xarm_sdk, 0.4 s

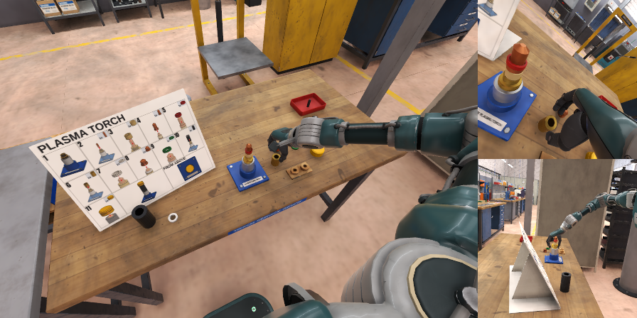R 503 -353 63, 0 0 -100, 100 -1 0, 42, tips 15 18 125, 23 75 126, 6 75 125, -10 41 66, -22 39 59. Base. Head -24 53. Camera 121 -36 658, 55 -24 -80, -40 -92 0
arm.set_servo_cartesian([503.4, -353.4, 62.6, 179.9, 0.0, 89.4])
arm.set_gripper_position(371)
arm.move_thumb(15.1, 18.1, 124.7)
arm.move_index(23.2, 75.3, 125.7)
arm.move_middle(6.2, 74.9, 125.2)
arm.move_ring(-9.6, 40.6, 65.7)
arm.move_little(-21.6, 39.3, 59.4)
base.move(0.0, 0.0, 0.0)
head.move(-23.7, 52.6)

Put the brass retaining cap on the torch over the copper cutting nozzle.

arm.set_servo_cartesian([504.5, -354.6, 48.4, 180.0, 0.0, 89.8])
arm.set_gripper_position(370)
arm.move_thumb(15.0, 17.7, 124.6)
arm.move_index(23.3, 75.8, 125.7)
arm.move_middle(6.3, 74.6, 124.8)
arm.move_ring(-9.6, 40.6, 65.8)
arm.move_little(-21.4, 39.3, 59.4)
base.move(0.1, -0.1, 0.0)
